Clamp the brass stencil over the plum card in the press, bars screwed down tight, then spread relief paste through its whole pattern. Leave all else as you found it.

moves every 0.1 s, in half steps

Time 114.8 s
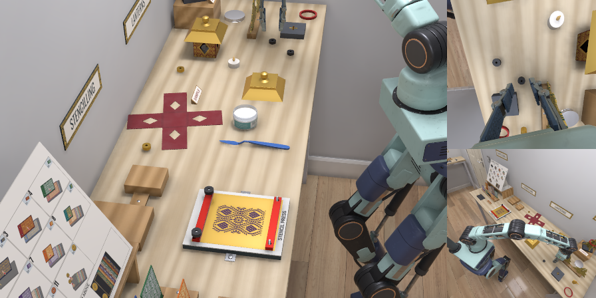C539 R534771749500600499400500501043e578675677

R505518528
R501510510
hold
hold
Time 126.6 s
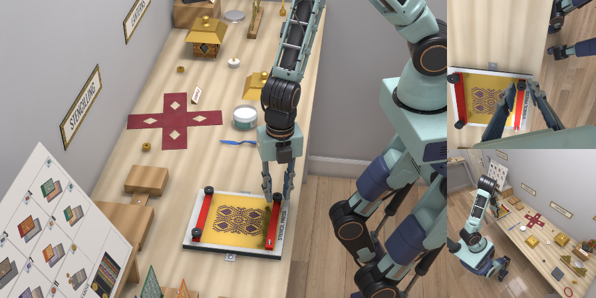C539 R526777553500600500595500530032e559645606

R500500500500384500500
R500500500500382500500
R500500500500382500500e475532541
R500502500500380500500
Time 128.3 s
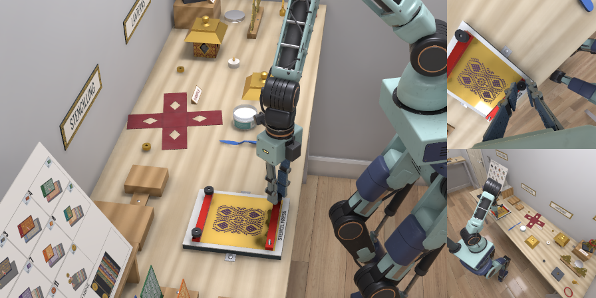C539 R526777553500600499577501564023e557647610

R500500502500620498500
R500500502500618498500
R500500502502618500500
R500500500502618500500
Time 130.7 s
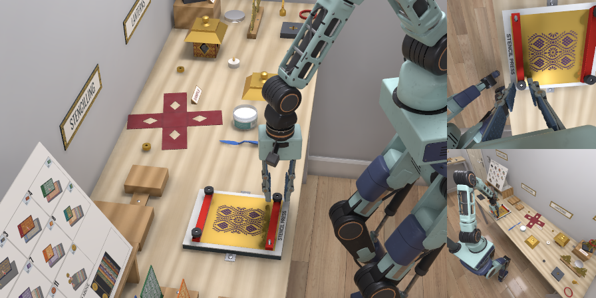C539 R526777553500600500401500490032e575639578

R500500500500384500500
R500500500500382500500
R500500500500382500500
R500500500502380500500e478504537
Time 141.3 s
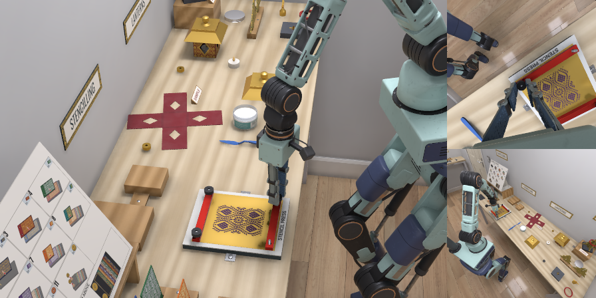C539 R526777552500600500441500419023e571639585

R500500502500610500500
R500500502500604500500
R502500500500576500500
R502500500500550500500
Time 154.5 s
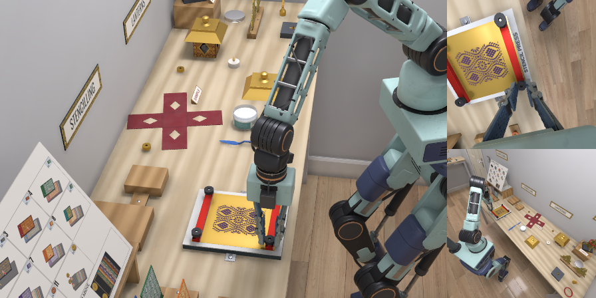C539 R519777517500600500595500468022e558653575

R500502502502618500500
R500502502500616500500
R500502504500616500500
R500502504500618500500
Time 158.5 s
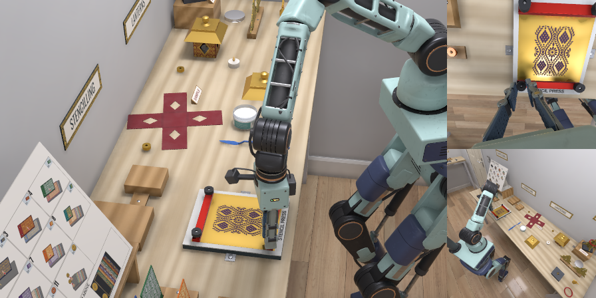C539 R519777517500600500486500599022e546662588

hold
R502502502500508500500
R500502502500550500500
R500502502500594500500
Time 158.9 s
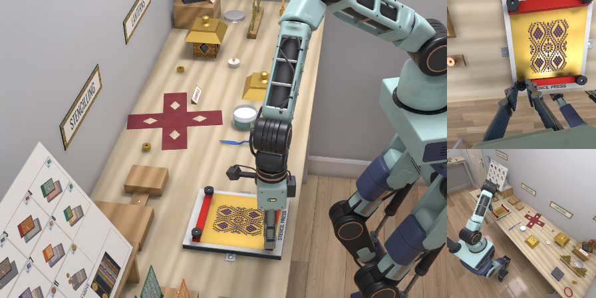C539 R519777517500600500511500599022e547661587

R500502502500614500500
R500502502500620500500
R500502502500620500500
R500502502502616500500
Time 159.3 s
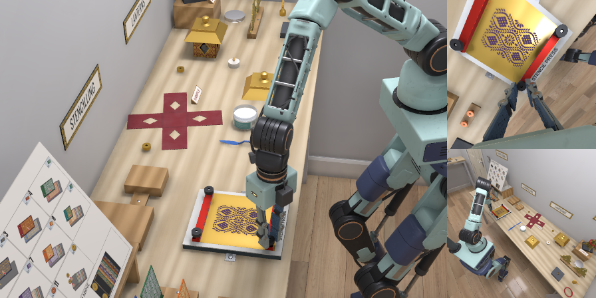C539 R520777517500600500584501554022e553656581

R500500502502616500500
R500500502500620500500e521488473
R500500502500618500500
R500500502500618500500
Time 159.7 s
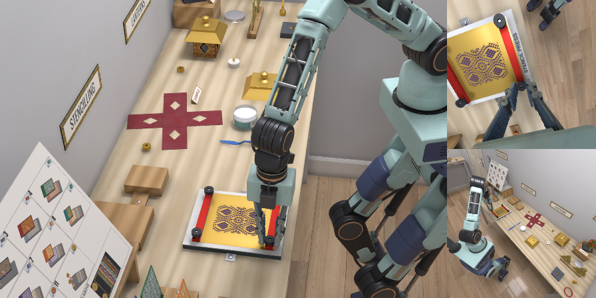C539 R520777517500600500598500478022e558653575

R500500502500616500500
R500500502500616500500
R500500502500616500500
R500500502500618500500
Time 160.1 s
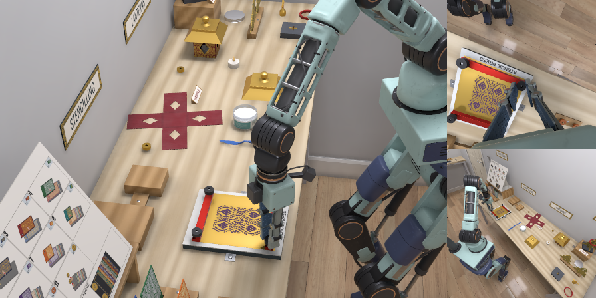C539 R520777517500600500535500406022e564651569

R500500502500620500500
R498500502500620500500
R498500502500618500500
R498500502500618500500
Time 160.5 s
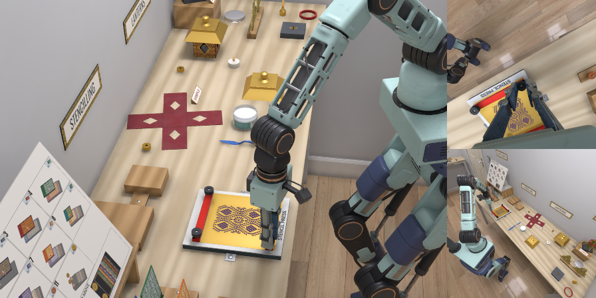C539 R520777517500600499449500414022e570651562

R500500502502616500500
R500500502502618500500
R500500502502618502500
R500500502500610502510
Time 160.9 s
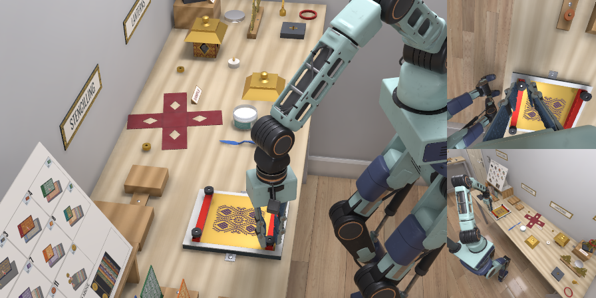C539 R520777517500600500401500485022e575651556

R500500504500570502500
R500500502502522500500
hold
hold
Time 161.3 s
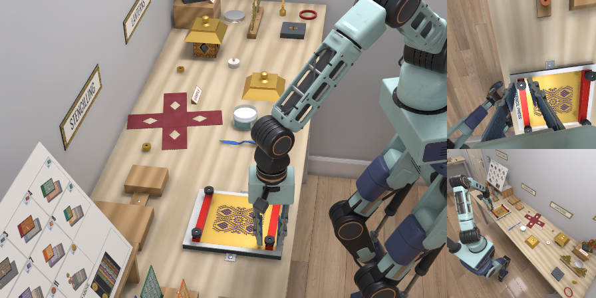C539 R520777517500600500400500505032e577652553

hold
R500500500500450500500
R500500500500402500500
R498500500500384500500e470494536
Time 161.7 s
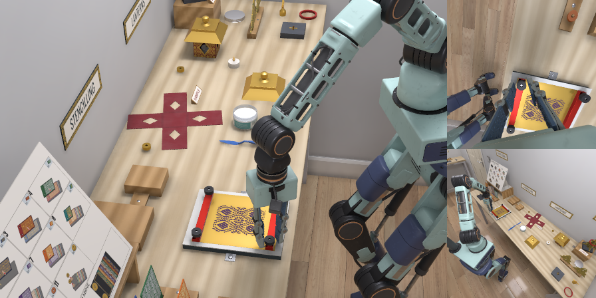C539 R520777517500600500408500460032e575651556

R500500500500380500500
R500500500500382500500
R502500500500384498500
R500500500502382498500
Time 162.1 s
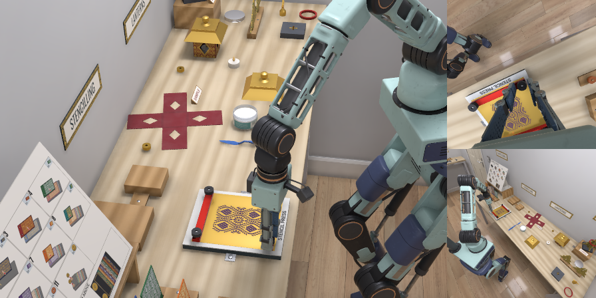C539 R520777517500600500474500403032e569651563

R498500500502384500500
R500500500500382500500
R500500500500384500500
R500502500500382500500
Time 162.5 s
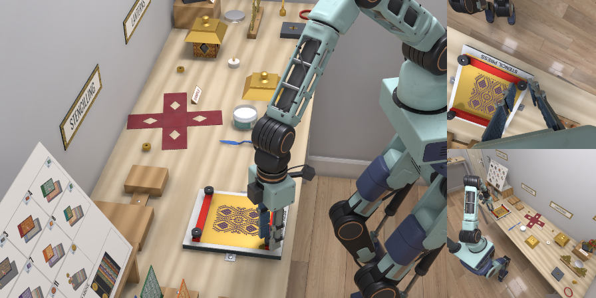C539 R519777517499600500559501419032e564652569

R502502500502382498500
R500500500502382498500
R498500500500382500500
R500500500500380500500
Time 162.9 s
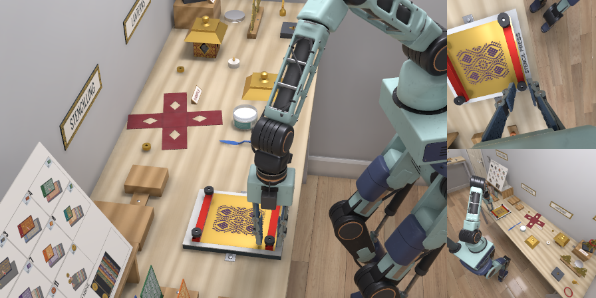C539 R519777517500600500600500496032e558654575

R500500500500380500500
R500500500500384500500
R500500500500382500500e470520534
R500500500500380500500
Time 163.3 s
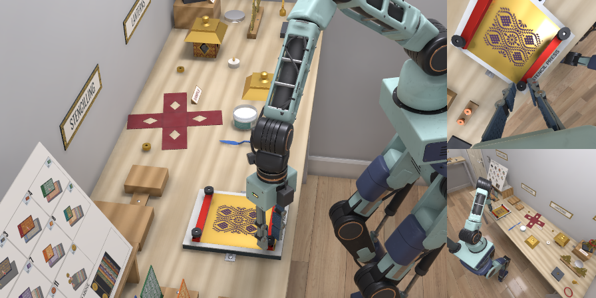C539 R520777517500600500566500575032e552657582

R500502500502382500500
R502500500502384500500
R500500500500388500485
R500500502500430500500
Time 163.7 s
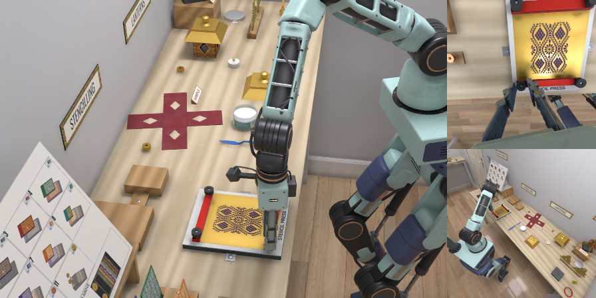C539 R519777517499600500490500600025e547662587

R500500500500476500500
hold
R500500502500510500500
R500500502500550500500
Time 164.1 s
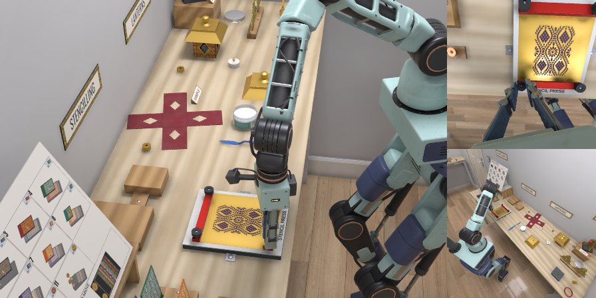C539 R519777517499600500492500600022e547662588

R500500502500594500500
R500500502500616500500
R500500502500618500500
R500500502500618500500
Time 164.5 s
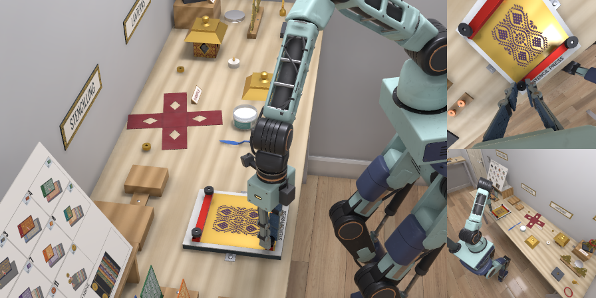C539 R519777517500600500571500571022e551658582

R500500502500618500500e521486475
R500500502500616500500
R500500502500616500500
R500500500500618500500
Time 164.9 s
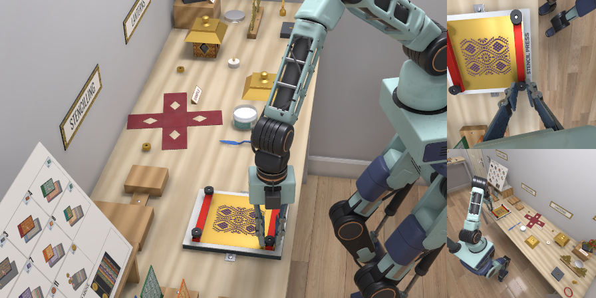C539 R520777517500600500599500490022e557654577

R500500500500618500500
R500500502500618500500
R500500502500618500500
R500500502500618500500
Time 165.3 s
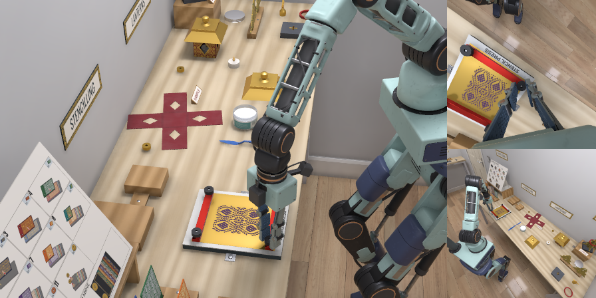C539 R520777517500600500554500416022e562652570

R500500502500618500500
R498500502500616500500
R498500502500616500500
R498500502500616500500
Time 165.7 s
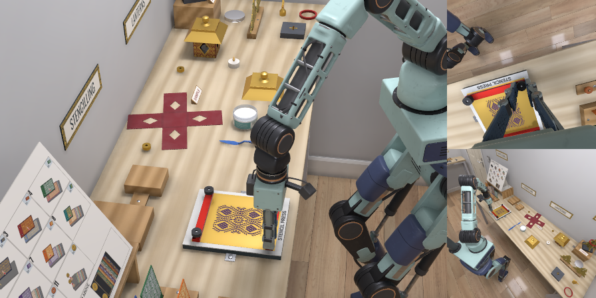C539 R520777517500600500469500405022e568651564

R498500502500616502500
R500500502502618502500
R500500502500618500500
R500500504500616500500
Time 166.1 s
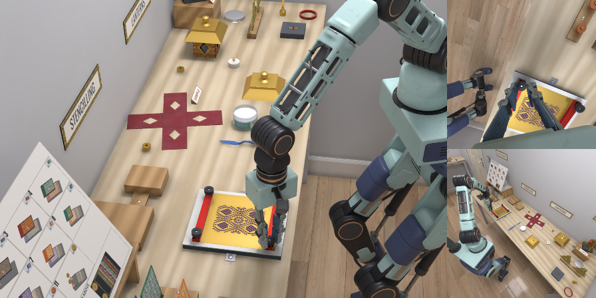C539 R520777517500600500411500454022e574651557

R500500504500610500510
R500500502502570500500
R500500500
hold
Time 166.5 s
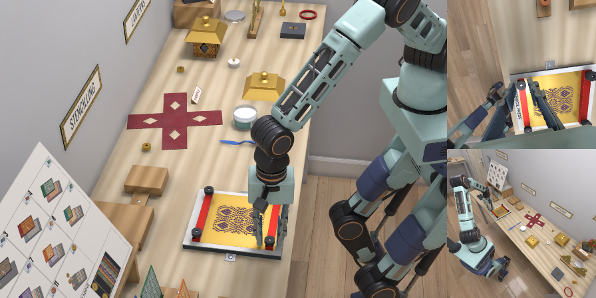C539 R519777517500600500400500506032e577652553

R500500500500492502500
R500500500500450502500
R500500500502406500500e475494529
R500500500502386500500
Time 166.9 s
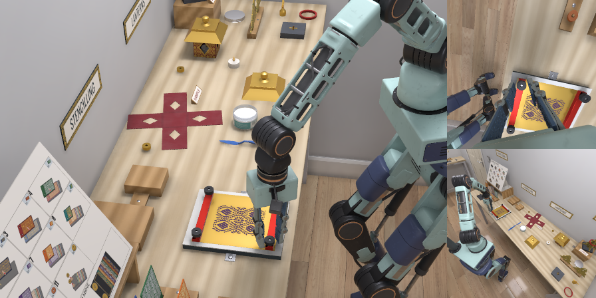C539 R519777517500600501408500460032e575651556

R500500500500384498500
R502500500500382498500
R500500500500384500500
R500500500500382500500
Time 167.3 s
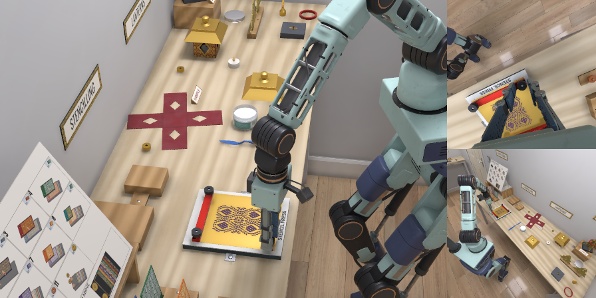C539 R520777517499600500473500404032e569651563

R500500500500386500500
R498502500502382500500
R500502500502386500500
R500500500500384498500
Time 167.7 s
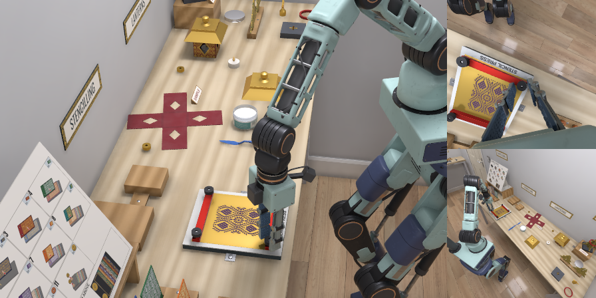C539 R520778517499600500548501412032e564652569

R500498500500384498500
R500500500500382500500
R500502500500384500500
R500500500502384500500
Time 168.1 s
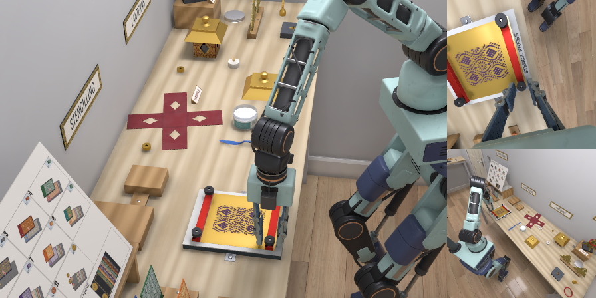C539 R520778517500600500600500492032e558654575

R500500500502382500500
R500500500500384500500
R498500500500386500500
R500500500500382500500e472522534
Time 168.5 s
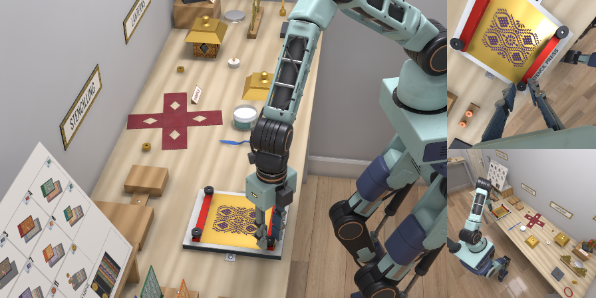C539 R519777517500600500570500572032e553657581

R502502500500384500500
R500500500500384500500
R500500500502384500500
R500502500502382500500
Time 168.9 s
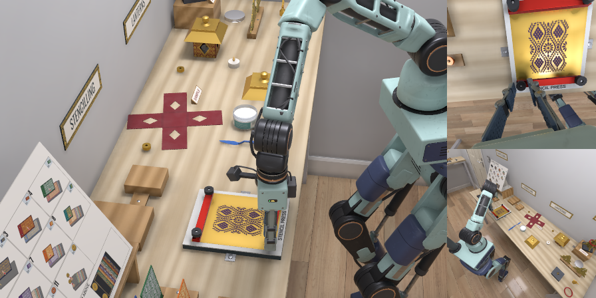C539 R520777517500600501489499599032e547662587

R500500500500390500478
R500500500500434500500
R500500500500476500500
hold
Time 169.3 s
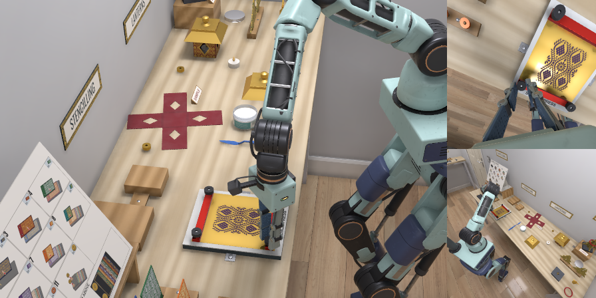C539 R520777517499600500450500586023e544665590

hold
hold
R500500502500546500500
R500502502500590500500
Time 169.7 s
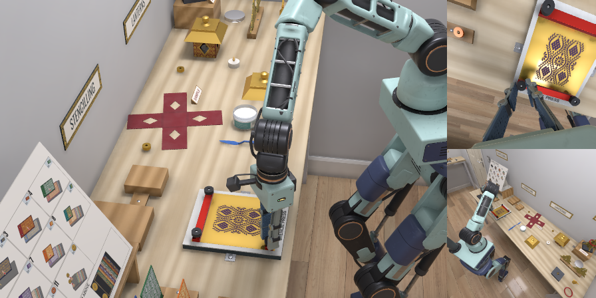C539 R520777517500600500462500593023e545664589

R500502502500606500500
R500500502500608500500e518482480
R500500502500610500500
R500500502500608500500
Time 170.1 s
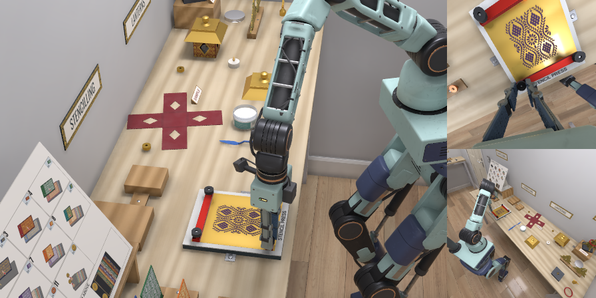C539 R520777517500600500540500592023e549660585

R500500502500608500500
R500500502500608500500
R500500502500608500500
R500500502500610500500
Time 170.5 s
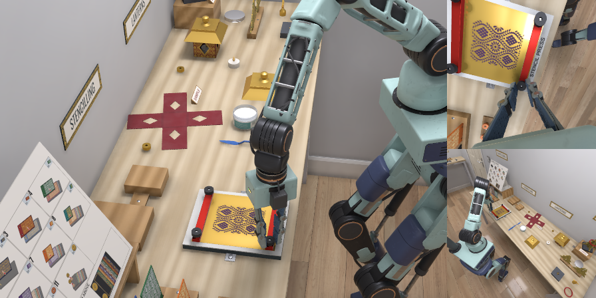C539 R520777517500600500597500524023e554656579

R500500502500608500500
R500500502500608500500
R500500502500608500500
R500500502502608500500
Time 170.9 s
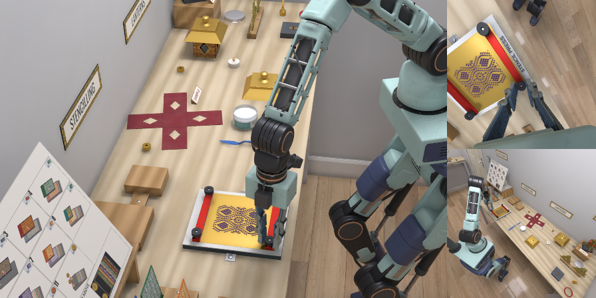C539 R520778517500600500584500446023e560653573

R500500502502608500500
R500500502500610500500
R500500502500610502500
R500500502500606500500
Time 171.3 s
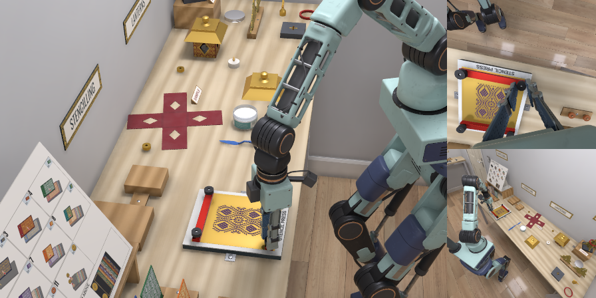C539 R520778517500600500517500402023e565651567

R500500502500610500500e519498476
R500500502500608500500
R500500502500606500500
R500500502500608500500
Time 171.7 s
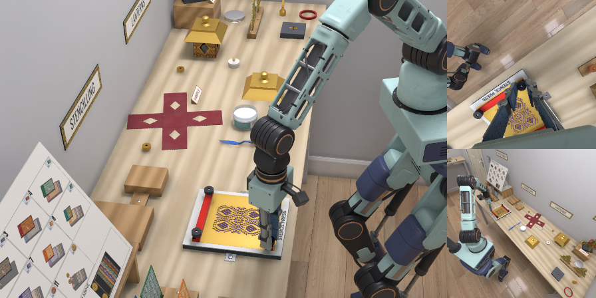C539 R520778517500600500441500419023e570651562

R500500502500608500500
R500500502500608502500
R500500502502608502500
R502500500500606500500
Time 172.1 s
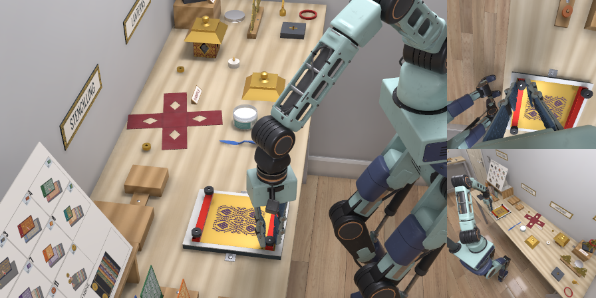C539 R519778517500600500401500488022e575652556

R500500500500608500500
R500500500500496500500
hold
hold
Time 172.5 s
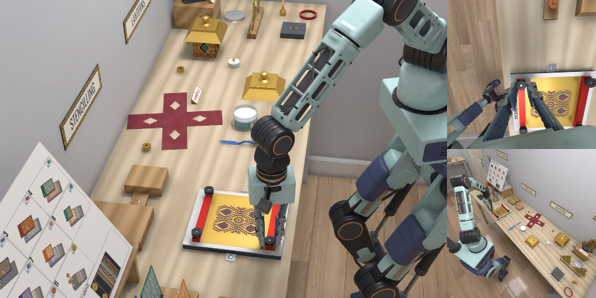C539 R520778517500600500400500496022e576652554

hold
hold
R500500500500514500500
R500500500500526500500
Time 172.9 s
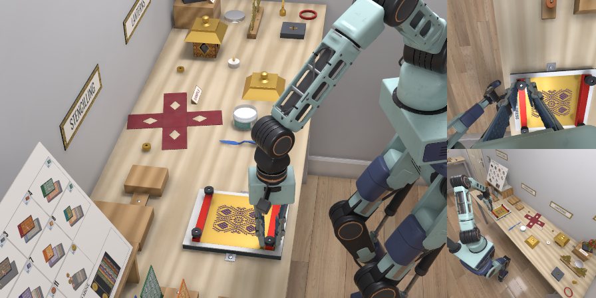C539 R520778517500600500400500501022e577652554

R500500500500534500500
R500500500500534500500
R500500500500526500500
R500500500500518500500
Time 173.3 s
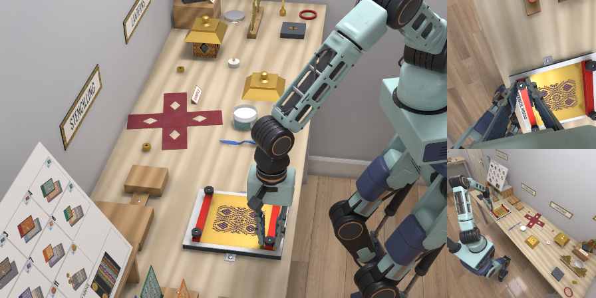C539 R520778517500600500402500520023e578652553

R500500500500512500500
R500500500500512500500
R500500500500512500500
R500500500500514502500
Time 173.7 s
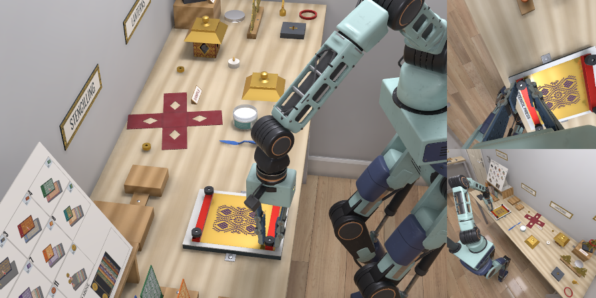C539 R520778517500600500404500529023e578653552

R500500500500520502500
R498500500500524500500
R498500500500516500500
hold
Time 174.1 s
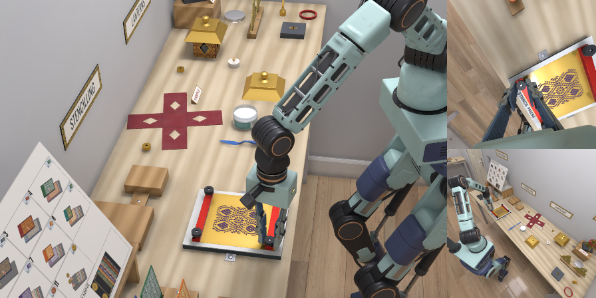C539 R520778517500600500409500541023e579653551

R498500500500502500500
hold
hold
R498500500500500500511
hold
